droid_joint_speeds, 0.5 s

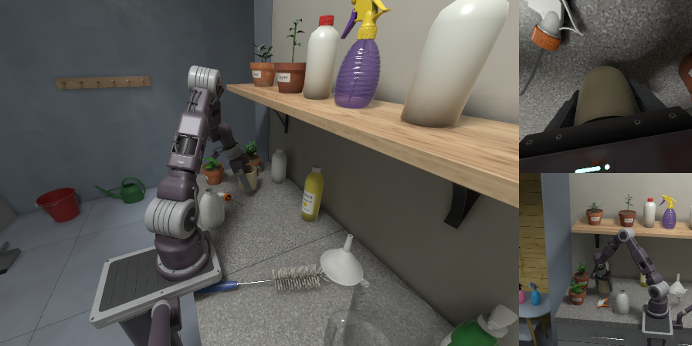R joints -53 39 16 112 -51 41 -52, 402 317 46, 33 -13 -94, 34 94 0, 79. Camera 147 -377 513, 35 80 -49, 91 -41 0

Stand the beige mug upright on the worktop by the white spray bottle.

[-0.03, 0.09, -0.07, 0.01, -0.09, -0.09, 0.10, 0.38]
